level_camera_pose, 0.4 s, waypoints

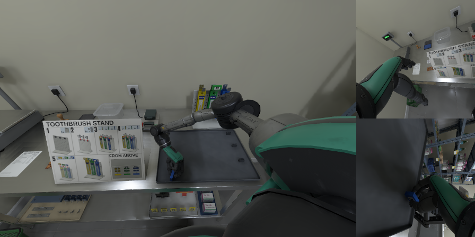R -23 575 290, -17 82 -55, 96 1 -29, 15, tips 15 32 124, 23 63 125, 6 62 125, -10 40 66, -22 39 60. L -487 117 152, 0 100 0, 52 0 -85, 96, tips 15 12 123, 21 -106 124, 4 -106 125, -13 -107 122, -28 -104 102. Base. Head -31 39. Camera 602, 0 63 78, 100 0 0
R494644322483582445596501471015t500500500i500500500m500500500r500500500l500500500 L378529288500600500552500415096t500500500i500500500m500500500r500500500l500500500 B500500500 E500500

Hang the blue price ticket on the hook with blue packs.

R494644322483582445596501471000t499502500i500492500m500496500
